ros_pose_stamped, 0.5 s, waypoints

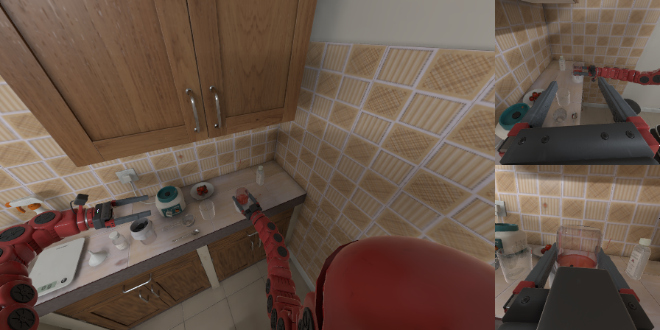R 709 -256 135, 98 14 10, 14 -99 0, 70. L 658 135 327, 9 -97 -23, -99 -12 10, 80. Camera 163 -36 815, 70 -33 -63, -43 -90 0
right_pose: {position: {x: 0.7090, y: -0.2562, z: 0.1347}, orientation: {x: -0.669, y: -0.048, z: -0.740, w: 0.053}}
right_gripper: {position: 0.0696}
left_pose: {position: {x: 0.6577, y: 0.1353, z: 0.3269}, orientation: {x: 0.607, y: -0.495, z: 0.438, w: 0.442}}
left_gripper: {position: 0.0800}

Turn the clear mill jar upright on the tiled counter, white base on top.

right_pose: {position: {x: 0.7172, y: -0.2557, z: 0.1464}, orientation: {x: -0.674, y: 0.094, z: -0.702, w: 0.210}}
right_gripper: {position: 0.0599}
left_pose: {position: {x: 0.6577, y: 0.1354, z: 0.3269}, orientation: {x: 0.606, y: -0.495, z: 0.438, w: 0.442}}
